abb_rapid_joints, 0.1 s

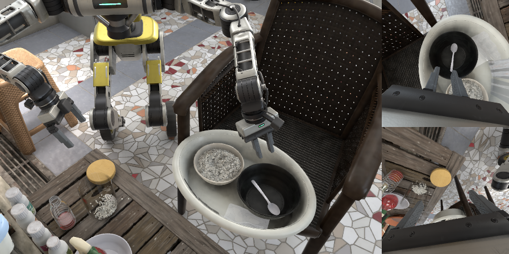R joints 76 45 -84 99 -91 67 -31, 475 -119 613, 10 38 -92, -99 13 -6, 110. L joints 93 42 -109 49 83 -68 -153, 618 460 627, 23 30 -92, 29 -93 -23, 28. Torso joints 113. Camera 1178 199 1311, -70 5 -71, 8 100 0
T_ROB_R: MoveAbsJ [76.5,45.2,-83.6,99.4,-90.8,66.7,-31.5], vmax, fine, tool0;
T_ROB_R: g_MoveTo 110.0;
T_ROB_L: MoveAbsJ [92.8,41.5,-109.0,48.7,82.6,-67.7,-153.2], vmax, fine, tool0;
T_ROB_L: g_MoveTo 28.4;
Set_torso [113.0];

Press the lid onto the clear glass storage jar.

T_ROB_R: MoveAbsJ [73.9,42.1,-84.4,96.9,-94.9,62.2,-21.3], vmax, fine, tool0;
